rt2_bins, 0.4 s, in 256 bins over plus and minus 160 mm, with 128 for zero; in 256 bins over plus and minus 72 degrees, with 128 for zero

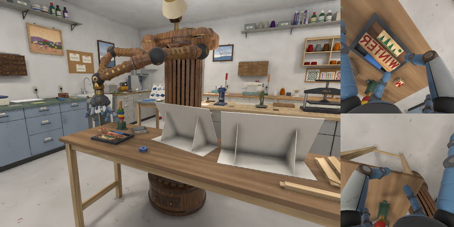R 392 -611 907, 0 1 -100, -86 51 0, 58, tips 0 -39 179, 147 0 157, 0 39 179, -146 0 157. L 668 -266 939, 0 1 -100, 100 5 0, 60, tips 0 40 179, 146 0 157, 0 -40 179, -146 0 157. Base. Camera 1492 707 1236, -87 -46 -20, -47 88 0

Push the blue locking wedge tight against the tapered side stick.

0 128 128 128 128 128 128 179 128 128 128 128 128 128 128 128 128 128 128 128 138 119 135 128 129 128 177 128 128 128 128 128 128 128 128 128 128 128 128 128 128 128
